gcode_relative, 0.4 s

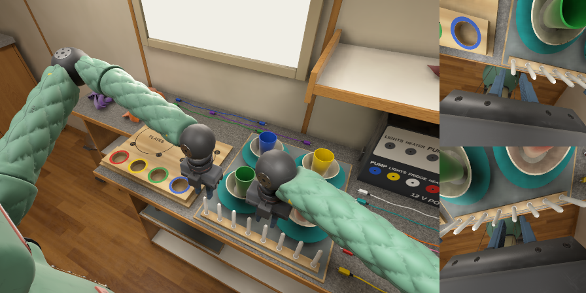R 507 -252 136, 0 0 -100, 0 -100 0, 30. L 505 -54 137, 0 0 -100, 0 -100 0, 30. Base. Camera 137 -334 765, 62 37 -69, 49 -87 -3

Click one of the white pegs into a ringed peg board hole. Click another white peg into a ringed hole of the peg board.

T1 G91 G1 X-3.6 Y-4.0 Z-24.7 A0.0 B0.0 C0.5 S22.0
T2 G91 G1 X-2.0 Y-2.6 Z-25.8 A0.0 B0.0 C0.0 S22.3
